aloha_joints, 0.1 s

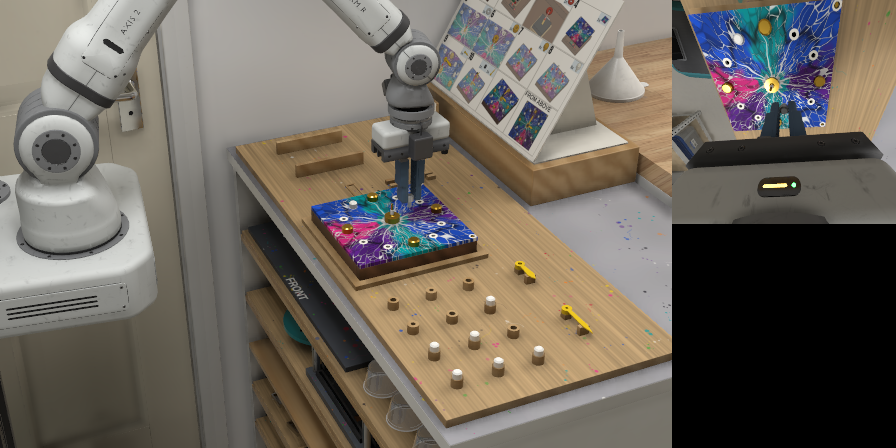R joints 3 32 106 -1 42 78, 575 -30 107, -1 -1 -100, 99 16 -1, 12. Torso joints 555. Base. Camera 115 -1494 952, 20 84 -51, 97 -24 -2
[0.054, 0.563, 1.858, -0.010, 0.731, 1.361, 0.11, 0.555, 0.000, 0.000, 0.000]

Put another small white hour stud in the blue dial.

[-0.061, 0.582, 1.841, 0.001, 0.728, 1.468, 0.00, 0.555, 0.000, 0.000, 0.000]
